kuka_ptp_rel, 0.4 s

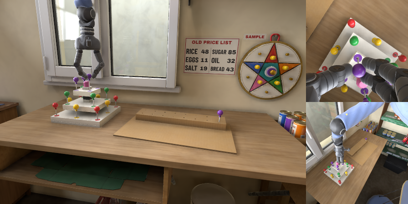R joints 116 21 -116 104 -69 20 53, 739 -37 1073, -2 1 -100, -48 88 1, 14, tips 0 -19 176, 15 18 177, -15 17 178. Torso joints 740. Base. Camera -104 -498 1196, 95 17 -26, 19 -98 2

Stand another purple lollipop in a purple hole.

PTP_REL {A1 -0.73, A2 0.01, A3 -0.18, A4 0.03, A5 0.30, A6 -0.77, A7 0.04}
GRIP(0.0)
